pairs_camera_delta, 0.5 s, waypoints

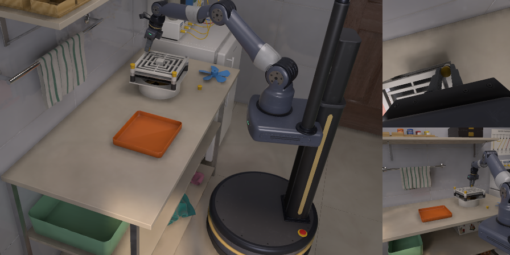R -219 -402 2124, -33 72 61, 26 -55 79, 22. Base. Camera 1087, 7 -81 -58

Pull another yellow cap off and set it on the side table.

position x=+0 y=-2 z=-4 rotation rx=+0.0 ry=-0.1 rz=-0.5 grip=-22 | base forward=+0 left=+0 turn_left=+0.0
